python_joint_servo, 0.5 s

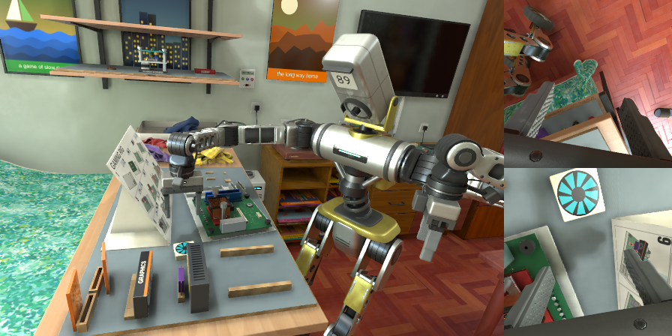R joints 85 37 -77 69 -97 99 145, 551 -257 109, -1 1 -100, 91 -41 -1, 75. L joints 114 80 -87 131 -69 107 -13, 290 300 208, 0 0 -100, 92 38 0, 71. Torso joints 401. Base. Camera 937 411 558, -65 -66 -36, -73 68 8
right.servo_j([1.489, 0.653, -1.342, 1.208, -1.685, 1.721, 2.532])
right.gripper.move(0.075)
left.servo_j([1.987, 1.392, -1.511, 2.285, -1.201, 1.869, -0.227])
left.gripper.move(0.071)
torso.move(0.401)
base.move(0.000, 0.000, 0.000)

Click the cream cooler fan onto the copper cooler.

right.servo_j([1.445, 0.439, -1.378, 1.003, -1.740, 1.624, 2.511])
left.servo_j([1.986, 1.392, -1.511, 2.285, -1.200, 1.869, -0.228])
